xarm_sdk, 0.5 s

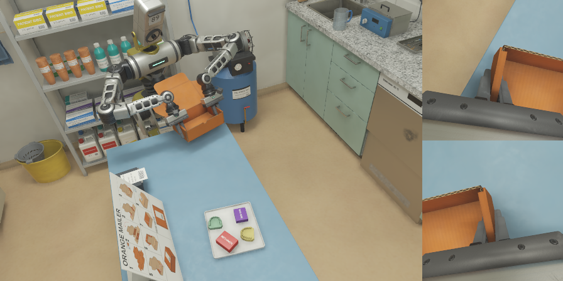R 481 -110 83, 47 0 -88, 0 -100 0, 9. L 481 110 84, 47 0 -88, 0 -100 0, 9. Base. Camera 1679 -635 1165, -65 37 -66, 57 81 -11
right.set_servo_cartesian([481.5, -109.9, 82.9, -180.0, -27.8, 0.1])
right.set_gripper_position(72)
left.set_servo_cartesian([480.6, 110.4, 84.1, 179.9, -27.8, 0.3])
left.set_gripper_position(69)
base.move(0.0, 0.0, 0.0)

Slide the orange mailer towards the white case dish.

right.set_servo_cartesian([481.2, -109.7, 83.2, -179.9, -27.7, -0.1])
right.set_gripper_position(58)
left.set_servo_cartesian([480.2, 110.9, 84.0, 179.9, -27.9, 0.3])
left.set_gripper_position(49)
base.move(-37.1, -5.8, 16.6)
